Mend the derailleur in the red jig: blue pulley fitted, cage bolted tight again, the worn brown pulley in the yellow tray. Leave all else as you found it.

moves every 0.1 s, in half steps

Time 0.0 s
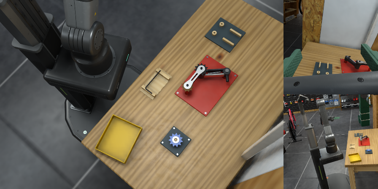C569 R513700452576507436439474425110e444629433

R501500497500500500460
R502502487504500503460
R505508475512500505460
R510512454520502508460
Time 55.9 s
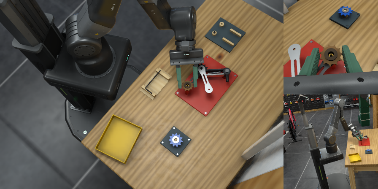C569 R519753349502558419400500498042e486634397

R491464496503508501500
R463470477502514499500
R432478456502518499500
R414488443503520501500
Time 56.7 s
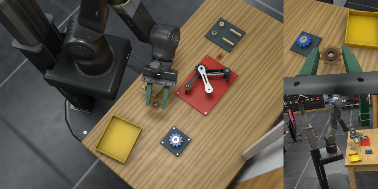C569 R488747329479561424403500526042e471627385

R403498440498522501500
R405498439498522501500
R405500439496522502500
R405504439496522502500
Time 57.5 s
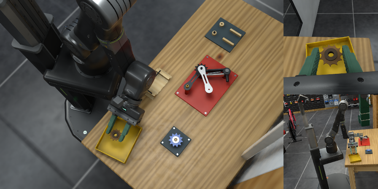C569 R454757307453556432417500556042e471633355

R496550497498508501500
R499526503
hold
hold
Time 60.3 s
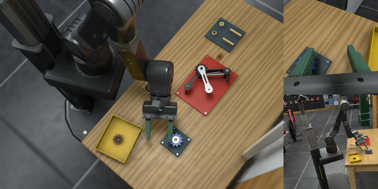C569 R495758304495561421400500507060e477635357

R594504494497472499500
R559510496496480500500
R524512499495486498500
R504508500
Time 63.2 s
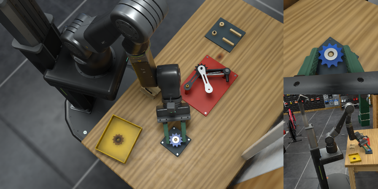C569 R507767304506559419400500493045e487643351

R498480501
R498468501
R498458501
R500438504
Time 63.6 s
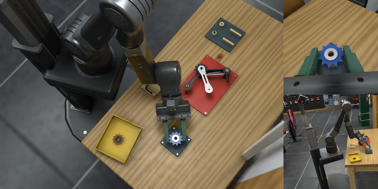C569 R507759304506559419400500493045e482638356

R503422514500502500500
R512432548
R519456580500502500500
R526478597498504501500
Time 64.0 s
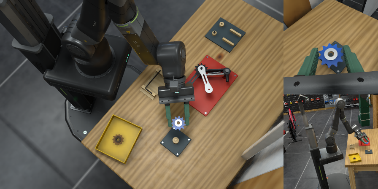C569 R510746316505559419400500494045e473629372

R526494602
R527500603500502500500
R526502602
R526506597500504500500
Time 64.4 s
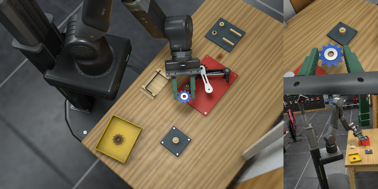C569 R516746339503558419400500496045e477629388

R523512587
R515524555
R504532521
R501522502
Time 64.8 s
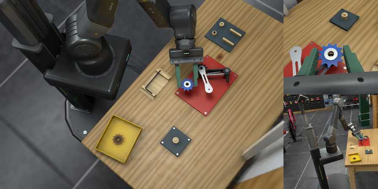C569 R519752349502558419400500497045e484633397

hold
R497500499
hold
hold
R500504500
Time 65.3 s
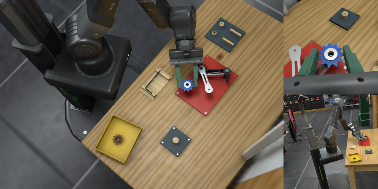C569 R519752349502558419400500497045e485633397

R500510500
R498512501
R498510501
R498510501
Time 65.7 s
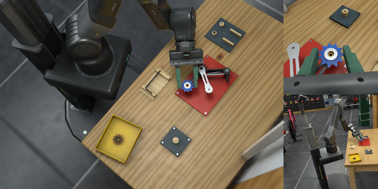C569 R519755349502558419400500497045e487635397

R499508498
R499504498
hold
R498500501
hold
R497500499502502499512
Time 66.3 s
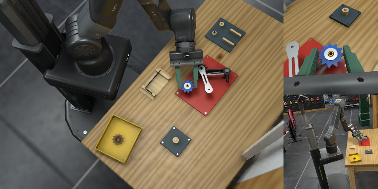C569 R519755349502558419400500497045e488636398

hold
R497500499500500500500
hold
hold
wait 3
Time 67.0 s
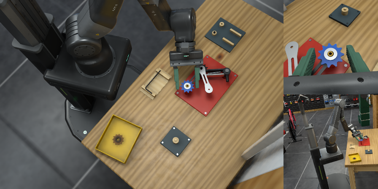C569 R519756349502559419400500498057e488636397

R500484500500498500500
R503468501500494500473
R522464507502486499500
R545468513502480499500
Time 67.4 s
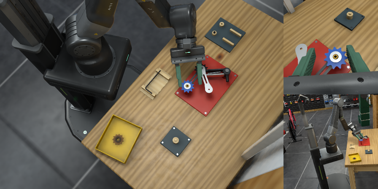C569 R522750350508559420400500490057e483632397

R563478517500478500500
R568488518500478500500
R550500514500484500500
R525506509499490498500
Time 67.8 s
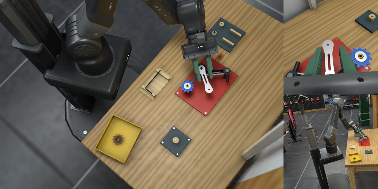C569 R535748353518559421403500477030e483632397

R509506504499494498500
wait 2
R497498499500500500500
hold
R497500499
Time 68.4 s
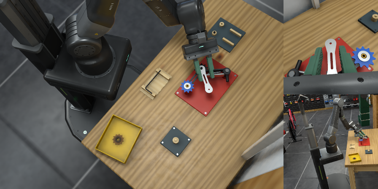C569 R535748354520559422403500475030e484633397

R497510499
R498520501
R500522500
R499518498500502500500
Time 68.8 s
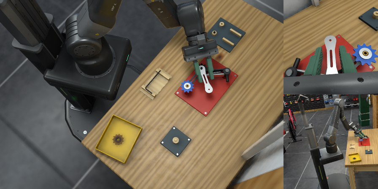C569 R535752354520559422403500475030e487635397

R497510499
hold
hold
R497498499500500500494
hold
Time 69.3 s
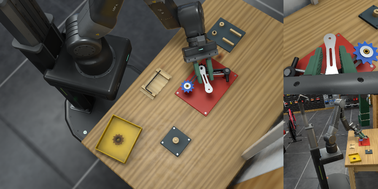C569 R535753354519559421403500476030e489636398

hold
R500500500
R500500500500500500494
hold
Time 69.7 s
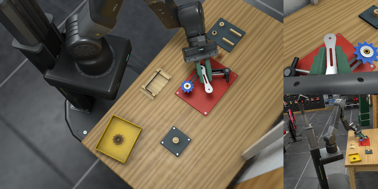C569 R535754354519559421403500476018e489636398

R497498499500500500494
hold
R497498499500500500494
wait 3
R495498498497508499500
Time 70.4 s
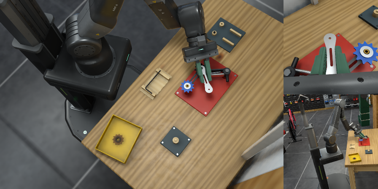C569 R535753354519558421403499476015e489636398

R490496498495518498500
R487496498496526497500
R485498497499532498500
R483498498500534500500
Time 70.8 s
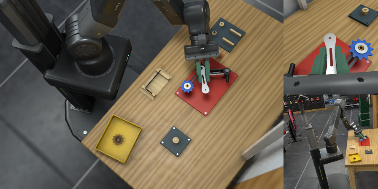C569 R533753353505557418400500494015e491638401

R482498500500536500500
R483498502500536500500
R483498502500536500500
R483498502497536499500
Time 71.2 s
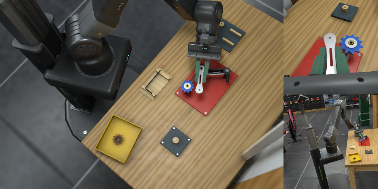C569 R529753353483557420402500521015e495641402

R482498505497536499500
R483500507500536500500
R483500507500536500500
R486498507500536500500
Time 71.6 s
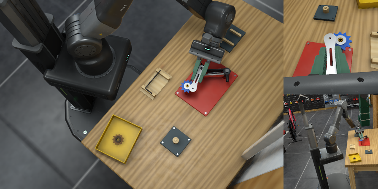C569 R526753355462556427411500546015e499644402

R486498507500536500500
R488498506502528499500
R491500505502520499500
hold
